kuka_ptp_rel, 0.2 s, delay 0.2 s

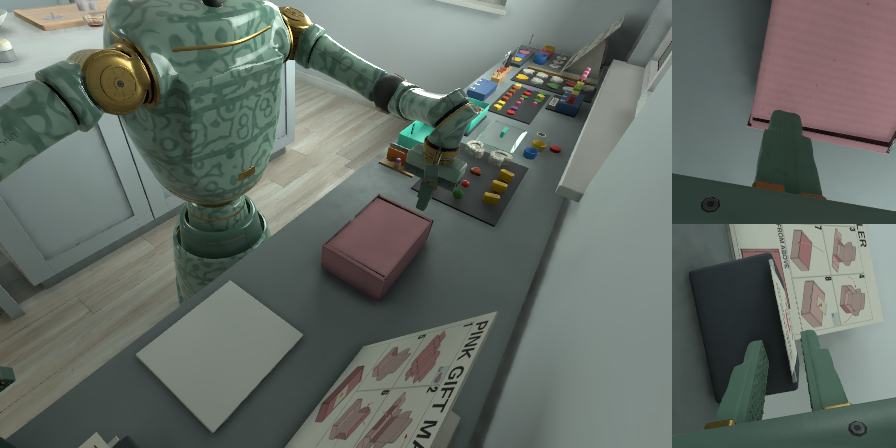R joints 26 80 -62 53 -112 -85 157, 467 -618 852, 91 41 0, -1 1 100, 26. L joints 84 12 -57 68 116 -140 10, 607 102 908, -1 -1 -100, -100 0 1, 0. Torso joints 239. Base. Camera 780 -527 1389, -39 63 -67, 81 59 8

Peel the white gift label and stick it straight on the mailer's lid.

L: GRIP(0.3)
